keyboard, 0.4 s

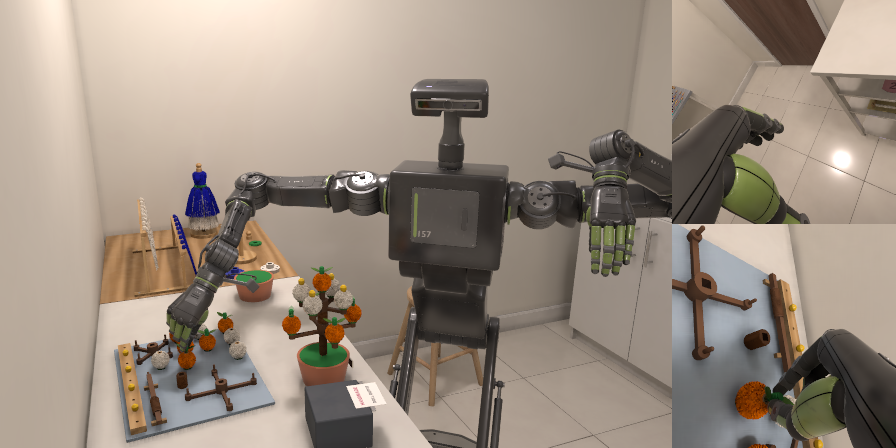R -357 652 1178, -33 94 5, -29 -5 -96, 0, tips 15 36 123, 16 53 125, 7 45 63, -10 42 56, -22 41 51. L 501 391 1037, 0 100 0, 32 0 95, 96, tips 15 12 123, 21 -106 124, 4 -106 125, -13 -107 122, -28 -104 102. Base. Camera 721, 0 29 96, 100 1 0

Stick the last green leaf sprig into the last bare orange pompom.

R> f7
